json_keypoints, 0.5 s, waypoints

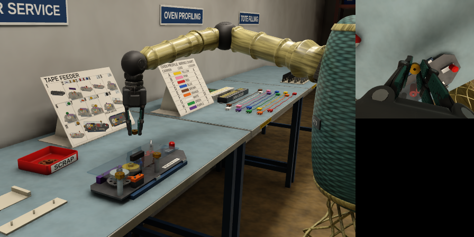R 737 -279 114, 0 0 -100, -98 -18 0, 21. Base. Camera 550 985 488, 3 -97 -25, -100 -3 2
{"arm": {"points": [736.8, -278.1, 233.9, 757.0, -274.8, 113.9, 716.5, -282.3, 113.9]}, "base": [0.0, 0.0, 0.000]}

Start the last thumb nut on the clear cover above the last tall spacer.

{"arm": {"points": [700.5, -261.2, 239.0, 705.4, -246.2, 119.0, 695.8, -277.1, 119.1]}}
